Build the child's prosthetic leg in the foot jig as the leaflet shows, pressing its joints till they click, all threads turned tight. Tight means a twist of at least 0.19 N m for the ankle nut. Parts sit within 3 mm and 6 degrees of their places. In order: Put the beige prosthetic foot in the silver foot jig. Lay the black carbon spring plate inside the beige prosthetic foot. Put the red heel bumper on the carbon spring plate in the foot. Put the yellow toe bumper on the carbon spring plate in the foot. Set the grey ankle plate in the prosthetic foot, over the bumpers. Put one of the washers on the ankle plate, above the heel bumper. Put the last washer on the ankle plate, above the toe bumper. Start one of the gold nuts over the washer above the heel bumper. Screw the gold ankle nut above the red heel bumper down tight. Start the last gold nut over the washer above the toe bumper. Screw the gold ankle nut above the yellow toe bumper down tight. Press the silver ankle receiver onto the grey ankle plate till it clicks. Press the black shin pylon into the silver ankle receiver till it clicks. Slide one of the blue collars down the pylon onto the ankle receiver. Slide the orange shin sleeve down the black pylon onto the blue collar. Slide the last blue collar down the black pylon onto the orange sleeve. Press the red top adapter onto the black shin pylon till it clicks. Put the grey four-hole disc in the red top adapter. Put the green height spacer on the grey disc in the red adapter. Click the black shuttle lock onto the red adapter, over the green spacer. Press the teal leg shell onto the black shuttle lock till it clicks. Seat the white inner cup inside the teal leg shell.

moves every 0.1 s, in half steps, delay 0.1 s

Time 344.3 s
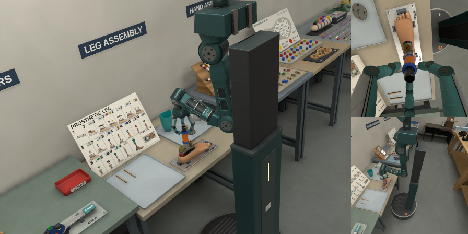C530 R482732611500600499506499400044t500470652i526515652m474515652e537702567

R501438504t500502500i498499500m502499500
R509454518500502500500t500504500i496498500m504498500
R517476535500504500500t500504500
R528496559500506500500t500504500i496498500m504498500
R537510578500508500500t500501500i498499500m502499500
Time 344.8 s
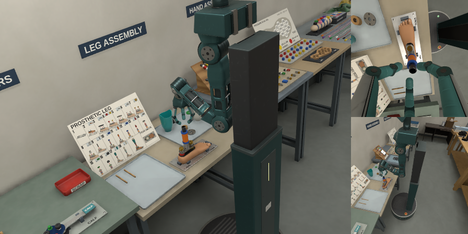C530 R486723619500600499503499400035t500474652i523513652m477513652e530703570

R541522587500508500500t500504499i494497498m506497498
R541530590502508499500t500500501i499500500m501500500
R541534587502510499500t500503499i496498499m504498499
R541534587502510499500t500500501i501500501m499501501
R541536587502508499500t500503499i498499499m502499499
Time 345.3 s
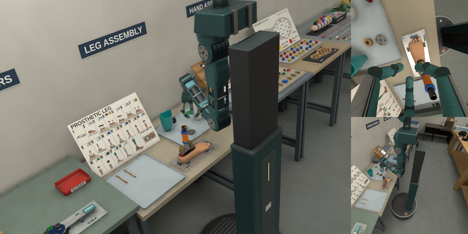C530 R497730643500600499494499400028t500477652i519511652m481511652e526703575

R541536587503508500500t500500501i501501501m499501501
R540534588503510500500
R540534588502510499500
R541536587502508499500
R540536585503508500500
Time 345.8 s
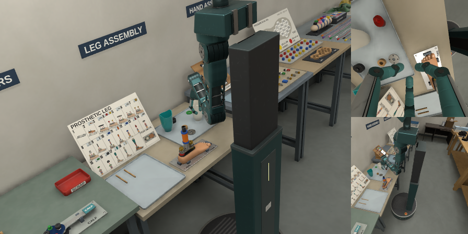C530 R509740667500600499486499401029t500477653i520512652m480511652e523701589

R539540584503510500500
R538542582502510499500
R538548582502508499500
R535552579503508500500
R531552570503508500500
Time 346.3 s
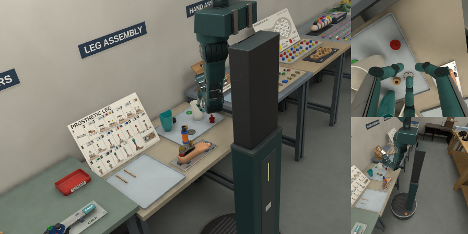C530 R519752689500600499478499403029t500477653i520512652m480511652e523695607

R525548559502508499500
R517536542502506499500
R509522526
R503510510
hold
